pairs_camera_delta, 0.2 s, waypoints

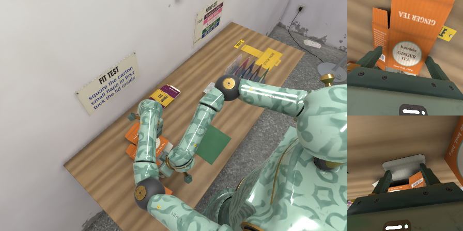R -41 213 855, -33 32 89, -55 70 -46, 72. L -100 116 886, -6 65 76, 55 -61 57, 110. Base. Camera 847, 0 -55 -83

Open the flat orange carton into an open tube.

R: position x=+0 y=+2 z=+5 rotation rx=-0.2 ry=+0.4 rz=+0.2 | L: position x=-8 y=+0 z=-15 rotation rx=-2.1 ry=+1.9 rz=-1.9 | base forward=+0 left=+0 turn_left=+0.0
